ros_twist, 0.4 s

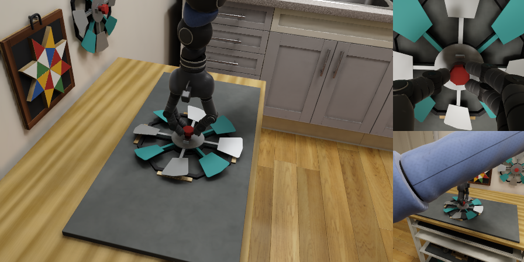R 518 -613 74, -1 -1 -100, 81 -59 -1, 21, tips 0 -23 177, 15 19 178, -15 21 178. Base. Camera 804 35 609, -34 -72 -61, -92 38 7

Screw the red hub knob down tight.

twist: {linear: {x: 0.001, y: 0.001, z: 0.000}, angular: {x: 0.01, y: 0.00, z: 0.11}}
gripper: {position: 0.025}
thumb: {thumb_x: 0.000, thumb_y: -0.034, thumb_z: 0.010}
index: {index_x: 0.000, index_y: 0.028, index_z: 0.007}
middle: {middle_x: 0.000, middle_y: 0.028, middle_z: 0.007}
cmd_vel: {linear: {x: 0.000, y: 0.000}, angular: {z: 0.000}}
